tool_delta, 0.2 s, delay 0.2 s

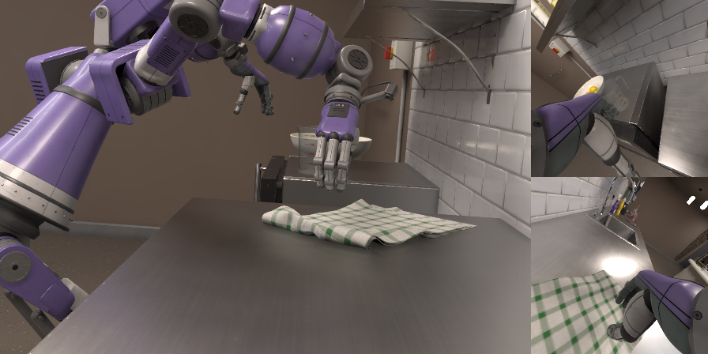R 136 156 1031, 0 100 -2, -28 -2 -96, 39, tips 15 20 124, 21 74 125, 4 74 125, -13 75 122. L -28 71 1691, 0 100 0, -75 0 -66, 96, tips 15 12 123, 21 -106 124, 4 -106 125, -13 -107 122. Camera 1144, 1 15 99, 100 -6 0

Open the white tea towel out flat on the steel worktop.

R517456497499501467500t500499500i500500500m500500500r500500500
